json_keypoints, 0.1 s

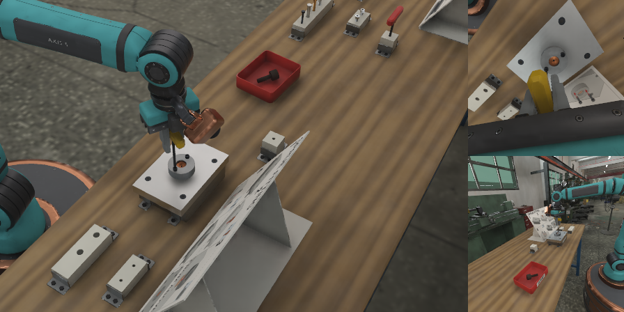R 468 322 159, 0 0 -100, 12 99 0, 17. Camera 1228 -81 1041, -55 41 -73, 58 82 2
{"arm": {"points": [468.2, 321.9, 278.9, 465.9, 303.1, 158.9, 470.2, 340.3, 158.9]}}

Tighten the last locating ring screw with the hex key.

{"arm": {"points": [467.5, 318.8, 278.6, 473.1, 309.7, 158.6, 463.4, 328.4, 158.6]}}
